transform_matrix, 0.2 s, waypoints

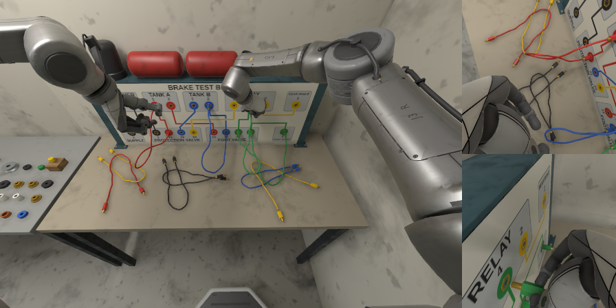R 809 -93 251, 52 17 -84, -1 -98 -20, 3, tips 17 37 122, 19 63 124, 7 49 67, -11 47 60. L 555 203 401, 43 -71 -56, 0 -62 78, 10, tips 17 -32 122, 18 -70 124, 7 -47 80, -11 -43 71. Base. Head -1 47. Camera 137 1 703, 68 -1 -74, -1 -100 0
right matrix: 0.853 -0.008 0.523 0.809 -0.112 -0.979 0.168 -0.093 0.511 -0.201 -0.836 0.251; gripper: 0.003; thumb: 0.017 0.037 0.122; index: 0.019 0.063 0.124; middle: 0.007 0.049 0.067; ring: -0.011 0.047 0.060
left matrix: 0.902 -0.001 0.431 0.555 0.337 -0.623 -0.706 0.203 0.269 0.782 -0.562 0.401; gripper: 0.010; thumb: 0.017 -0.032 0.122; index: 0.018 -0.070 0.124; middle: 0.007 -0.047 0.080; ring: -0.011 -0.043 0.071
base: 0.000 0.000 0.000
head: -0.011 0.821

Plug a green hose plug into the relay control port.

right matrix: 0.853 -0.008 0.522 0.808 -0.112 -0.980 0.167 -0.093 0.510 -0.201 -0.836 0.251; gripper: 0.000; thumb: 0.020 0.047 0.119; index: 0.021 0.053 0.119
left matrix: 0.902 -0.001 0.431 0.555 0.337 -0.622 -0.706 0.203 0.269 0.783 -0.561 0.401; thumb: 0.017 -0.033 0.122; middle: 0.006 -0.047 0.080
base: 0.000 0.000 0.001
